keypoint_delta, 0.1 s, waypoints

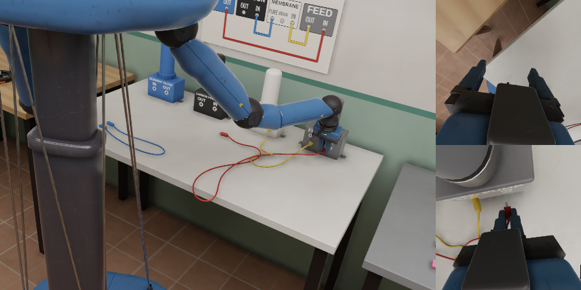R 482 738 1408, 19 93 33, 86 1 -51, 13. L -565 708 1617, 8 99 12, 98 -10 19, 94. Base. Camera 1593, 5 48 88, 99 -10 0

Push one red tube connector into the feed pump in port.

R500500500511500494489500507 L500500500 B500500500
